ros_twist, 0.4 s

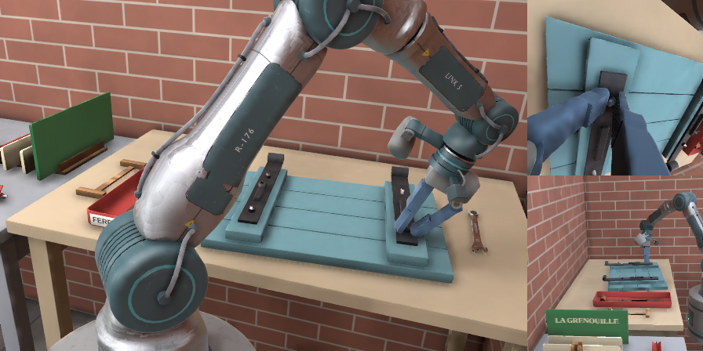R 411 -329 57, 1 38 -92, 1 92 38, 11. Base. Camera -460 -280 518, 88 23 -41, 27 -96 4

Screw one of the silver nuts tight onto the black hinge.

twist: {linear: {x: 0.009, y: -0.004, z: 0.001}, angular: {x: 0.02, y: -0.01, z: -1.84}}
gripper: {position: 0.009}
cmd_vel: {linear: {x: 0.000, y: 0.000}, angular: {z: 0.000}}
